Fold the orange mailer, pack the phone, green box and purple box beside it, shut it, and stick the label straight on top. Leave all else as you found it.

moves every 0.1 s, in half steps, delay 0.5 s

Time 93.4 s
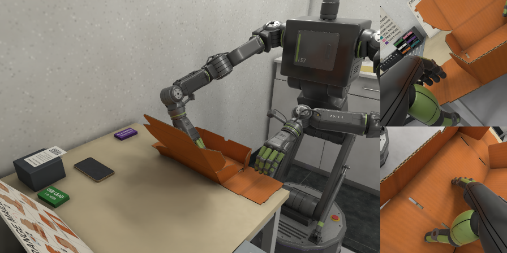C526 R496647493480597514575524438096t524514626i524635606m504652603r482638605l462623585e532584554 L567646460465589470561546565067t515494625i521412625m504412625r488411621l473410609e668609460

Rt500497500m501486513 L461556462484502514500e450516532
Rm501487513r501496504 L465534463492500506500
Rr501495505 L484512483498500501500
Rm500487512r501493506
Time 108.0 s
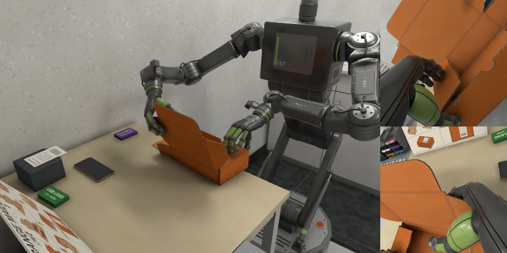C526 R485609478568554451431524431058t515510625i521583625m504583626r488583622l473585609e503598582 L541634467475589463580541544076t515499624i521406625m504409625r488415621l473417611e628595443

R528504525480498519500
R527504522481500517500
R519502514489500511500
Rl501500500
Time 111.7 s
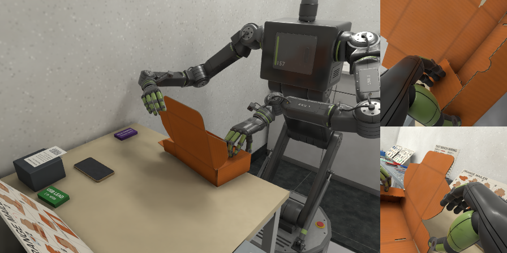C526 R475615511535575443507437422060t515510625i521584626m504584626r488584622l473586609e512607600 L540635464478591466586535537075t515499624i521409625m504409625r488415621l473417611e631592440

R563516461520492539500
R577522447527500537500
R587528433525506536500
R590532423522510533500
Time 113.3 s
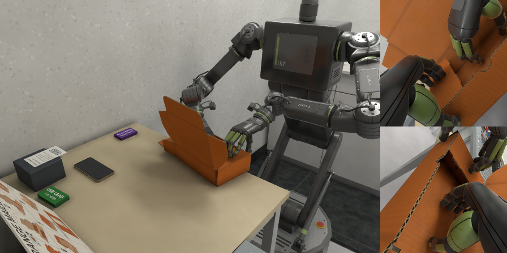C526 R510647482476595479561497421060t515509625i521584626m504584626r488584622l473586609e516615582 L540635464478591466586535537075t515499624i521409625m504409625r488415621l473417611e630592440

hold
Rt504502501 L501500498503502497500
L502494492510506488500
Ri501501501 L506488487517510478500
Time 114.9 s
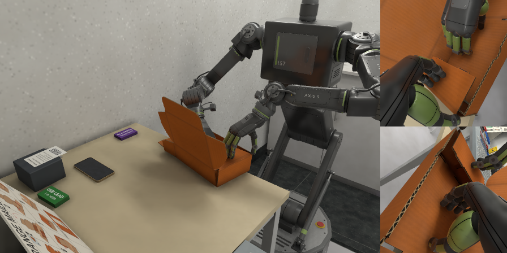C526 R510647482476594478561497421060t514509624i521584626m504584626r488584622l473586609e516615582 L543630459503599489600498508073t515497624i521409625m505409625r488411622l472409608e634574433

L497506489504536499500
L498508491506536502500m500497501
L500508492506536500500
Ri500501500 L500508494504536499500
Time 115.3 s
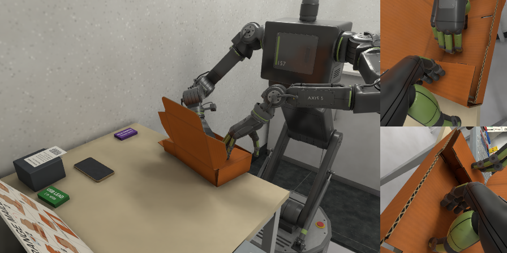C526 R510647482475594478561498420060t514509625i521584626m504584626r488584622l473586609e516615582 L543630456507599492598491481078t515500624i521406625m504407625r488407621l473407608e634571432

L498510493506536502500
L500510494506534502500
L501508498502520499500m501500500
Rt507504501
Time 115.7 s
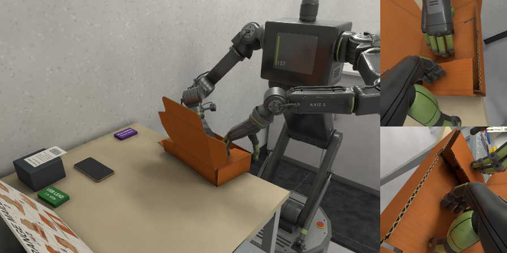C526 R510647482476594478561497421060t514509624i521584625m504584626r488584622l473586609e516615582 L543630454505600495589493455079t515500624i521406625m503406625r488407621l473407608e633573433

Lm501501500
hold
Rt507504500 Lm501502500
L502504501501502498500t500492500i500507500m501506500r500506500l500506501
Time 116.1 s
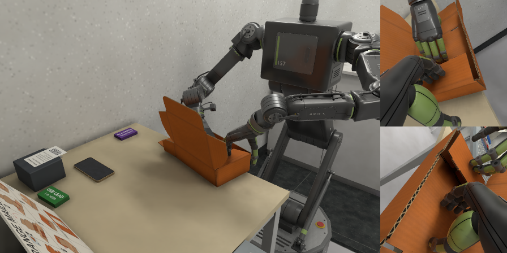C526 R510647482476595478561498421060t514509624i521584625m504584626r488584622l473586609e516615582 L542631452501600498576498435080t515500624i521407625m503404626r488407621l473407608e631576434

Ri501500500 L500510500504508501500t500486500i500513500m501512500r500512500l500512501
L496518501505514504500t500486500i500513500m500512500r500512500l500511501e490512506
L496524501505514504500t500495500i500506500m500512500r500505500
L496524499502510501500t500497500i500505500m500505500r500505500
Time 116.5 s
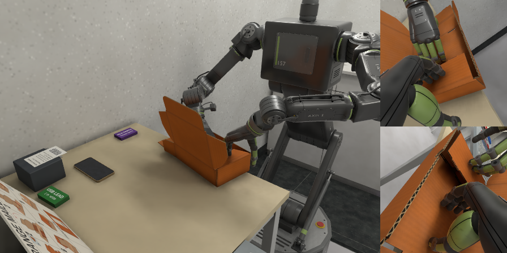C526 R510647482475595479561498421060t514509625i521584625m504584626r488584622l473586609e516615582 L542631452502600498575497434079t515500624i521407625m504404625r488407621l473407608e630576434

L496526499499510498500t500498500i500503500m500505500
Ri500499500 L495524496497508497500i500502500m500500501r500505500l500502500
Rt507505500 L497524495495506495500t501495500i500503500m500501500
L500524492r500501500
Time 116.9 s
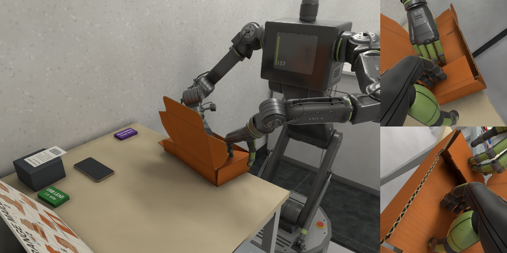C526 R510647482475594478561498421060t515509624i521584625m504584626r488584622l473586609e516615582 L541633452498600501570502429055t515487624i521419625m504414625r488418621l473420610e629579435

Ri500499501 Lt500494500i499505500m500503500l500503500
L504510495t500495500i499505500m500503500
Rt508505501 Lt500503500i499500500m500503500r499499500l499498500
Lt500505500m500502500
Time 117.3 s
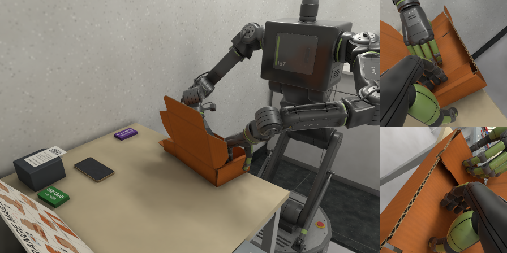C526 R510647482475594478561498421060t515510624i521585625m504584626r488584622l473586609e516615582 L539637452498600502566503425050t515485624i521421625m504418625r488422621l473421609e626580437

Ri500499500 L503506497t500497500m500501500l500504500
Rt508504500 L501512498t500496500m500501500l500504500
L497518497i501500500m500501500
Ri500498500 L497522497t500497500m500501500l500504500
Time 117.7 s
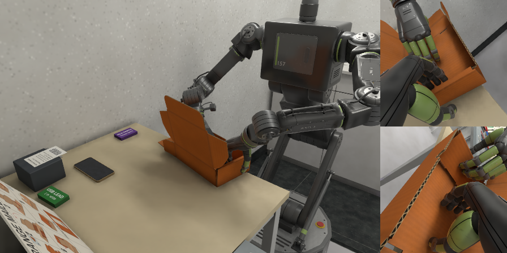C526 R510647482476594478561497421060t515510624i521584626m504584626r488584622l473586609e516615582 L539639451499600501565501424042t515478624i521423625m504420625r488422621l473424609e625581437

L497522497m500501500
L499522498t500497500m500501500l500500499
L499520498t499497500m500500501l500498500
L499520498499500498500i499500500m500500501
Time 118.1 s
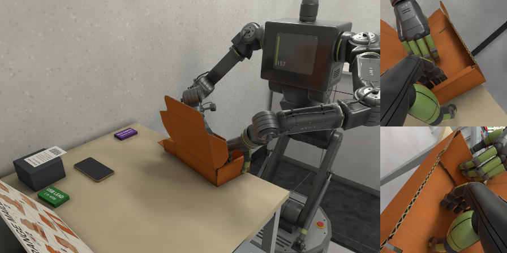C526 R510647482475594478561498421060t515510625i521584626m504584626r488584622l473586609e516615582 L539640451499600501565501424043t515478624i521421625m504421625r487421621l473425610e624582438

L496518499t500497500m500501500
L498512499m500501499
Rt509505500 Lt500498500l500499500
Lt500501500
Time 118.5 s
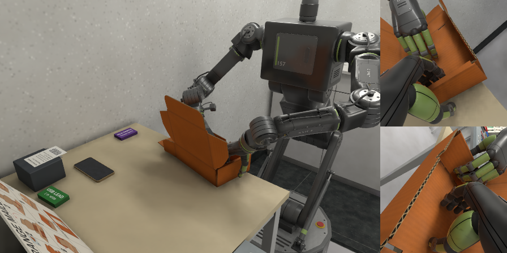C526 R510647482476594478561498421060t515509624i521584625m504584626r488584622l473586609e516615582 L537644451499600501565501424040t516475624i522421625m504421625r487421621l473426609e623584439

Lt501494499i500505500m500503500r501501500
Rt509506500 Lt502481494i500512499m500507499r501503500
Lt503468487i500519497m500510498r501505500l500501500
Lt503471486i500519496m500510498r500505499
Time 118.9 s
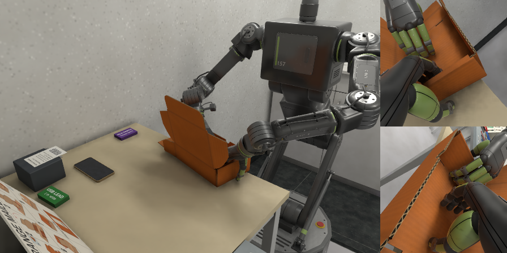C526 R510647482476595478561498421060t515509624i521584625m504584626r488584622l473586609e516615582 L537647451500600500565500424037t515472624i521421625m504420625r487421621l473424609e621585440

Ri500498500 Lt503476488i500520495m500511497r500505499
Lm500510498r500505499l500501500
Lt503479489i499516495m500508498
Lt502480490i499513497m500505500r500503500
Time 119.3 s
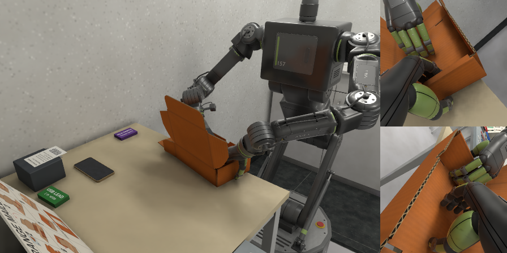C526 R510647482476595478561498421060t515509624i521584625m504584626r488584622l473586609e516615582 L537647451500600500565500424018t516459620i521426625m504425625r488424621l473424609e621585440

Lt503479489m501505499r500503500l500501500
Rt505505501r500497500l500497500 Lt502484492i500510497m500504499r500502500
Rt502517499i500492500m500496499 L493498509t501494497i500503498m500501499r500499500
R501518504t502531495i499484498m500492498 L493498510t500501499i500499499m500499499r500497500l500498500
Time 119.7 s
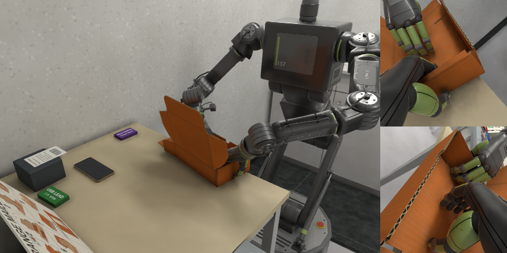C526 R510647482476595478561498421060t515509624i521584625m504584626r488584622l473586609e516615582 L538648450501600500565500424005t516453619i521435624m504433623r488430620l473425609e622585440

R501506504t504543490i500478497m500489498 L492498512r500498500l500501500
R498492506t504532491i500479497m500490499 L490498512t500499499m500499500r500502500l500504500
R498476506t499478504i501509502m500504502 Lr500505500l500506500
R501458504m500507502 L498496508
R504454507501504498500i500515502
R503472505
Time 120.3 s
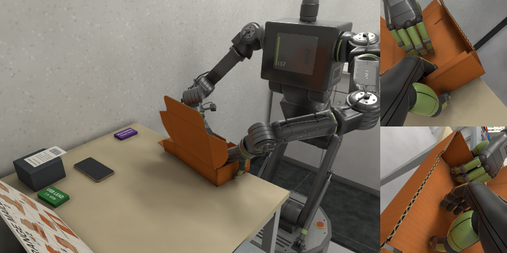C526 R510647482476595478561497421036t515528622i520578625m504578624r488581622l473583609e516615582 L537647451500600500565500424008t516455620i521434623m504432623r488429620l473425609e621585440

Lt501497499i500501500r500502499
hold
R503490503501504498500 Lt501496499m500502500r500503499
R510470509498512493500 L501498504m500504500
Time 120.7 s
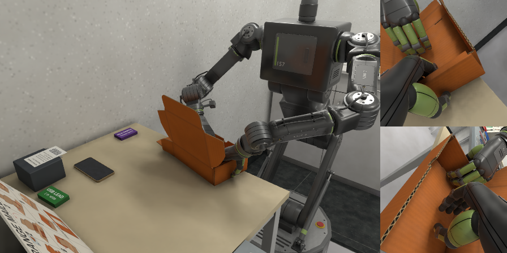C526 R510641483477595479560497420044t516520624i521579626m504579626r488581622l473583609e514613582 L535647452501600500565500424009t516456620i521433623m504432623r488432621l473430609e620585441

R515454514497522489500 L498498506
R517448515498526485500 L500498506m500503500
R519450514499528483500 L501498502499500502500m500503499
R530462511500538479500 Lt500496498m500504499
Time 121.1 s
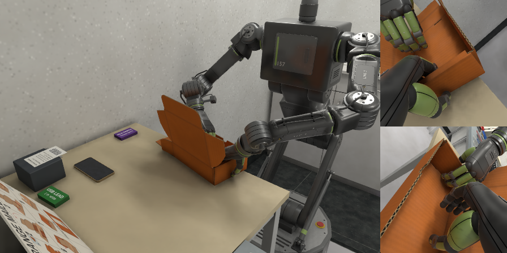C526 R510639483477595480558497419052t515514625i521581626m504580626r488581622l473583609e514613582 L535647452501600500565500424008t517456620i521433624m504432623r488433620l473430609e620585441

R542472507498546477500
R551476504496550476500
R554480500493550479500
R558488491490550485500 Lt500495498m500504498
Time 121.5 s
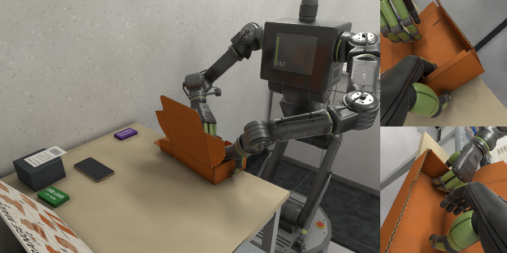C526 R513630486483597481544490411052t515514625i521581626m504580626r488581622l473583609e514613585 L535647453500600500564500424007t517456620i521433624m504434624r488434620l473430609e620585441

R563496482488552492500e574552467
R570502474484552498500e593556457 Lm500505498
R572508466482550503500e600550453
R570512457484548506500e589534450
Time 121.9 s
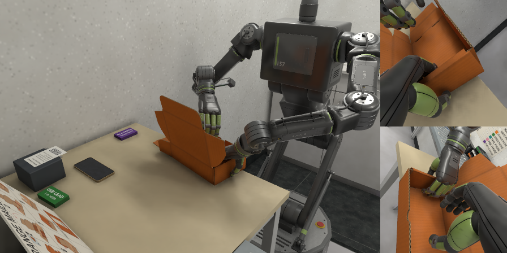C526 R522624487494598483508483402052t515514625i521581626m504580626r488581622l473583609e520619584 L535647453500600500564500424007t517456620i521434624m504435624r488434620l473430609e620585441

R565516447486540504500e553512444 Lr501501500
R553526430490526506500e522494436 Lt500494497m501505498
R537528427495516505500e517492440
R518516459
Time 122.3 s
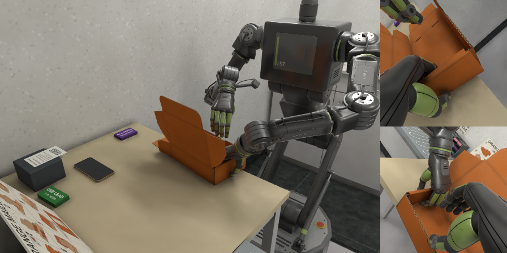C526 R536624482490596474469473409052t515514625i521581626m504580626r488581622l473583609e539630575 L535648453500600500564500424006t517455620i521434624m503435623r488434620l473430609e620586441

Lm500506498
R501498502 Lr499500500
hold
R499498502 Lt499494497
